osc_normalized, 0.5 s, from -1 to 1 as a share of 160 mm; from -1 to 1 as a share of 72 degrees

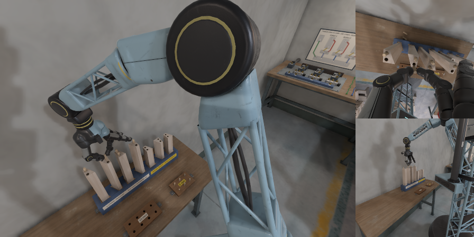R 492 447 358, 5 -6 -100, 71 -70 8, 6, tips 0 -15 176, 30 113 167, 0 14 179, -30 116 165. Base. Camera 25 193 908, 76 -10 -64, -13 -99 0

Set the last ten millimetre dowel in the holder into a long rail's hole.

[-0.001, -0.002, -0.010, 0.000, 0.000, 0.000, 1.00, 0.000, 0.000, 0.000, 0.000, 0.000, 0.000, 0.000, 0.000, 0.000, 0.000, 0.000, 0.000, 0.000, 0.000, 0.000]
